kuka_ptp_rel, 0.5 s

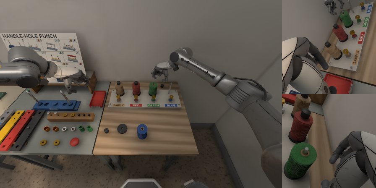R joints 58 37 -50 76 82 -61 -19, 750 -124 107, -7 4 -100, 50 86 0, 22, tips 15 24 122, 17 78 123, 7 47 80, -11 43 71. L joints 85 92 -99 131 78 -30 18, 548 301 222, 0 0 -100, -71 71 0, 24, tips 15 -23 122, 17 -79 124, 7 -47 80, -11 -43 71. Torso joints 752. Base. Head 0 48. Camera 135 1 648, 67 0 -75, 0 -100 0

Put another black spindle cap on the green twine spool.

R: PTP_REL {A1 -1.38, A2 -4.76, A3 -0.26, A4 -13.86, A5 -1.75, A6 6.27, A7 -8.72}
R: GRIP(23.8)
R: SET_thumb({thumb_x -0.2, thumb_y -3.8, thumb_z 0.1})
R: SET_index({index_x 0.9, index_y -3.1, index_z 0.3})
R: SET_middle({middle_x 0.0, middle_y 0.0, middle_z 0.6})
R: SET_ring({ring_x 0.6, ring_y 0.4, ring_z 0.9})
L: PTP_REL {A1 -0.01, A2 0.07, A3 0.00, A4 0.10, A5 -0.10, A6 0.00, A7 0.08}
L: GRIP(23.8)
